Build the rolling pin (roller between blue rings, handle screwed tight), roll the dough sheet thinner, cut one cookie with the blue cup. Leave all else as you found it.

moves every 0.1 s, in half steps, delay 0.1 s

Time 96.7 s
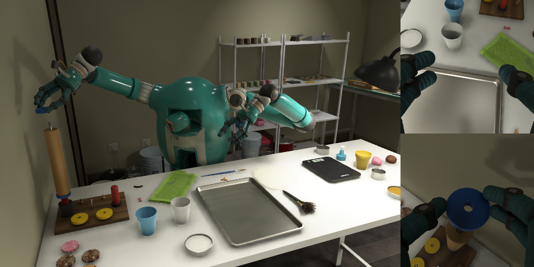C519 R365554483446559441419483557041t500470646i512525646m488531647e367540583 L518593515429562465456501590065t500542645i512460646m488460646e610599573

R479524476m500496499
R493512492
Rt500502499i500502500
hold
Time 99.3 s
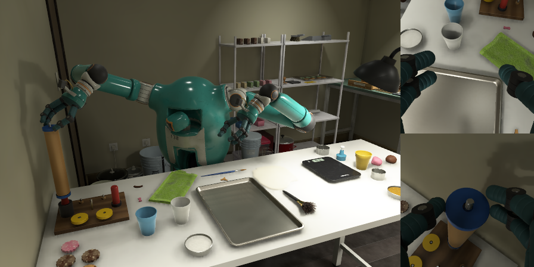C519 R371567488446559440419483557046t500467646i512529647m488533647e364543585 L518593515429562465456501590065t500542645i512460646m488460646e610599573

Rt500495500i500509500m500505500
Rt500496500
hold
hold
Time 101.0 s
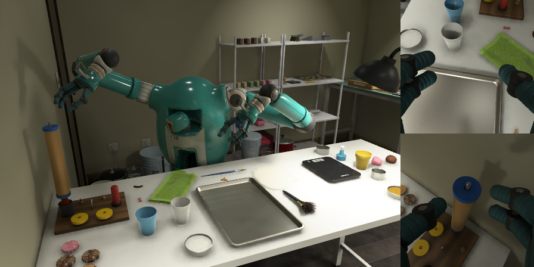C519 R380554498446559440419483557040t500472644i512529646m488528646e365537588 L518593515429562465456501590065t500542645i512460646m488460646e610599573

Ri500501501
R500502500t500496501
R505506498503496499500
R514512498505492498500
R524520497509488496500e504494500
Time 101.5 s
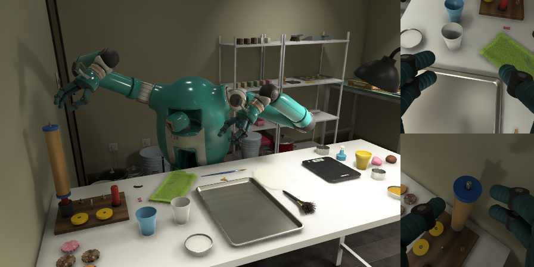C519 R381555498447560440418483555045t500468645i512531647m488531646e365537588 L518593515429562465456501590065t500542645i512460646m488460646e610599573

R533528497513484493500e505494498
R544534498513480491500e505494498
R555548499517476488500e505498494
R566546502519472485500e508496493
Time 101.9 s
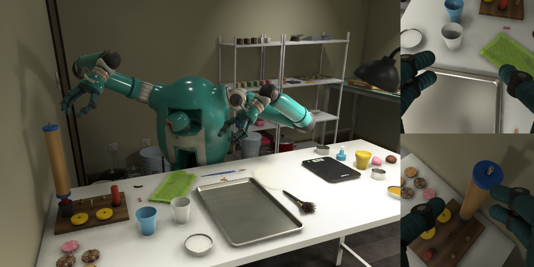C519 R390562498459568440411483542045t500468645i512531647m488531646e366536587 L518593515429562465456501590065t500542645i512460646m488460646e610599573

R574554509522468484500e506500492
R584554516522466480500e507496495
R592560522523466476500e511494492
R598554527524464474500e509492496
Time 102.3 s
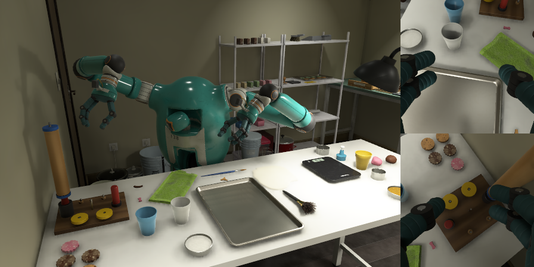C519 R408575500483582445402491517045t500468645i512531647m488531646e368535586 L518593515429562465456501590065t500542645i512460646m488460646e610599573

R604552535524464470500e511494492
R607548541524466465500e512496490
R610538545522468462500e513492493
R610528549521470459500e513492493
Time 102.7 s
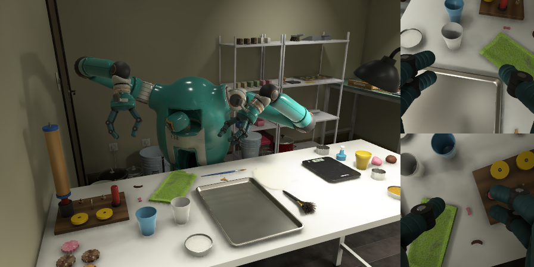C519 R432586508516590460401514490045t500468645i512531647m488531646e371533584 L518593515429562465456501590065t500542645i512460646m488460646e610599573

R607520550520476456500e511496492
R602508543518482455500e511496492
R597500538516488454500e513494491
R588494529515494454500e513494491
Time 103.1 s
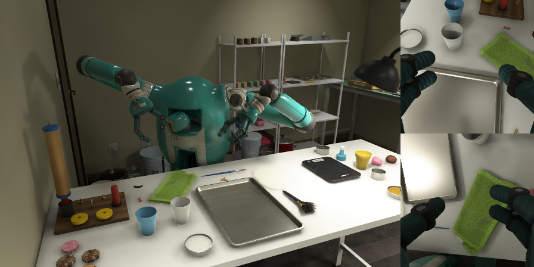C519 R456589519550584478414546479045t500468645i512531647m488531646e374532582 L518593515429562465456501590065t500542645i512460646m488460646e610599573

R579486518512502454500e513494493
R566484507510510458500e514492494
R554486496511516461500e513494493
R540492482511524465500e510496494
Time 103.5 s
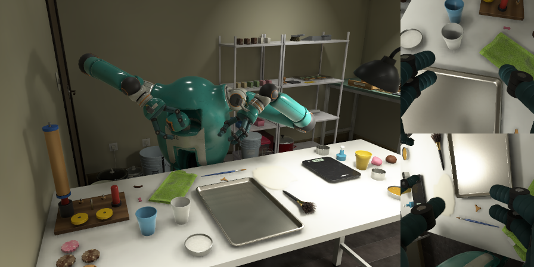C519 R473586522574564483433573487045t500468645i512531647m488531646e377530580 L518593515429562465456501590065t500542645i512460646m488460646e610599573

R528494472507528472500e512494495
R515500465506532479500e513492496
R500514460508536484500e512494495
R488520458507538490500e513492496
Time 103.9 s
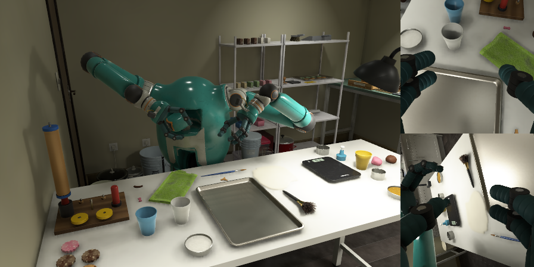C519 R478585515580551469448585505045t500468645i512531647m488531646e380528579 L518593515429562465456501590065t500542645i512460646m488460646e610599573

R478528460507538495500e513492496
R470532462507538499500
R461538467509538505500
R457540474510536507500
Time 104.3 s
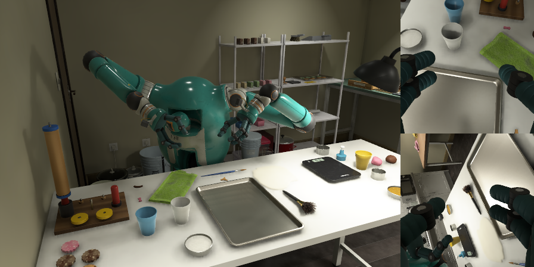C519 R472592506570551449455586524045t500468645i512531647m488531646e383527578 L518593515429562465456501590065t500542645i512460646m488460646e610599573

R455542479511532510500e514490498
R455542486510530512500e510494498
R455538491510526512500e508498497
R457536496510522512500e510494498
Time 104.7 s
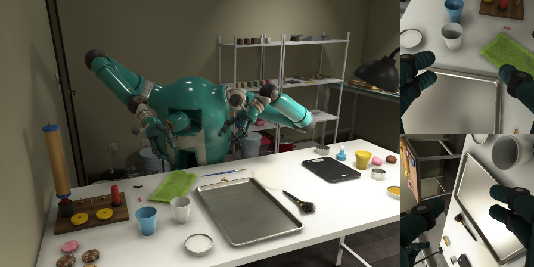C519 R461602501550561438457579543045t500468645i512531647m488531646e385526578 L518593515429561465456501590065t500542645i512460646m488460646e610599573

R462534499510520512500e508496497
R469524500508516511500e505498498
R477516502507512508500e506494501
R483518503506508505500e507494499
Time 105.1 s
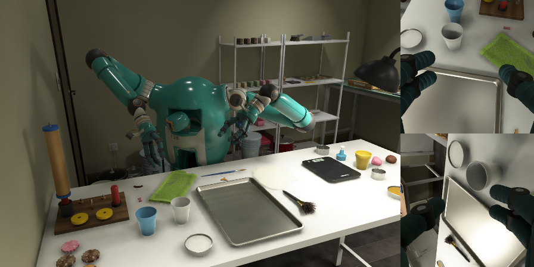C519 R454608501538568437457573553045t500468645i512531647m488531646e386525577 L518593515429562465456501590065t500542645i512460646m488460646e610599573

R490506502501504503500
hold
hold
R500500500
